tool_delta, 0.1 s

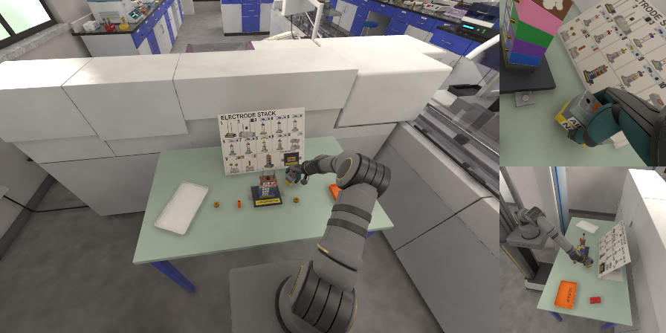R 208 733 579, 0 100 0, -60 0 80, 30, tips 12 18 104, 19 61 105, 5 61 105. Base. Head -8 48. Camera 762, 0 74 67, 100 0 0

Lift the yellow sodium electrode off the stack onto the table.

R500500500500500500485t503532488i498483495m499485495 B500500500
